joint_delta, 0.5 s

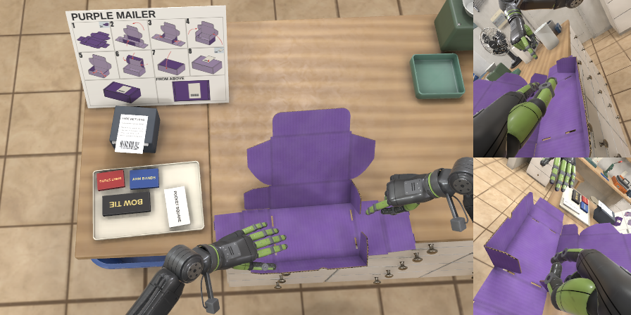R joints 60 35 -37 91 88 -96 -38, 488 -154 1042, -2 -2 -100, 12 99 -2, 0, tips 32 78 94, 29 110 121, 5 40 64, -10 38 59, -22 37 54. L joints 60 78 -61 119 116 -53 -43, 389 217 1020, 6 -20 -98, -31 93 -21, 29, tips 61 -100 76, 26 -142 99, 4 -148 108, -17 -138 104, -39 -121 87. Torso joints 453. Base. Camera 157 265 2286, 37 -3 -93, -7 -100 0

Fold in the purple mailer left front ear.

Ri500500500m500500500r500500500l500500500 L500500500500500500500471t473520519i503531522m501608457r508602459l516584472 B500500500
